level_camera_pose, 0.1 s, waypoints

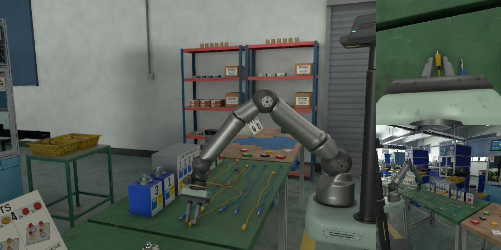R -1 571 1259, -20 91 -37, -87 0 48, 24. Base. Camera 587, 0 15 99, 100 3 0
R500643565480591463413500548024 B500500500

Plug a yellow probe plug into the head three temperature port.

R500643565480591463413500548000
